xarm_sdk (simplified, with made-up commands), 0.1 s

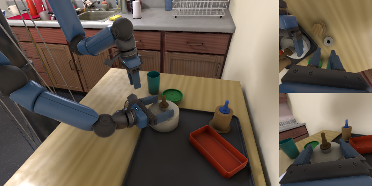R 646 91 91, 55 83 -10, 84 -55 0, 90. L 502 147 119, 13 1 -99, -80 59 -10, 33. Base. Camera 820 -355 512, -41 69 -60, 88 47 -6
right.set_servo_cartesian([646.2, 91.2, 90.8, 179.5, -84.4, 57.2])
right.set_gripper_position(814)
left.set_servo_cartesian([501.6, 146.9, 118.8, -174.2, 4.8, -126.2])
left.set_gripper_position(298)
base.move(0.0, 0.0, 0.0)

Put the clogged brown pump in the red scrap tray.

right.set_servo_cartesian([644.7, 90.6, 75.1, 180.4, -82.1, 56.2])
left.set_servo_cartesian([521.0, 141.2, 158.3, -171.1, 10.9, -137.0])
base.move(0.1, 0.0, 0.0)
